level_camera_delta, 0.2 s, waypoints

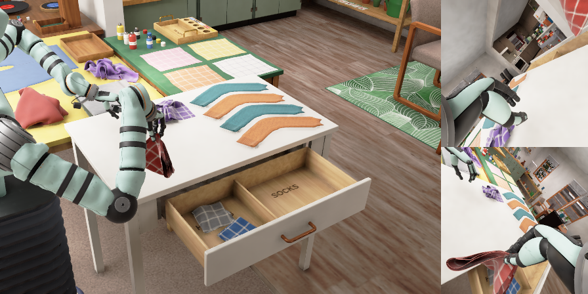R -184 779 1241, 0 100 2, 49 -1 87, 0, tips 12 29 106, 16 41 105, 3 43 106. L -355 886 1559, 42 91 1, -91 42 -4, 23, tips 13 -22 104, 17 -57 106, 3 -57 105. Base. Camera 1853, 1 55 84, 100 -2 0

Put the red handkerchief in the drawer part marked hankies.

R529503492501500498500t503524491i500487494m501493496 L500500500500500500501t500500500m500500500 B500500500
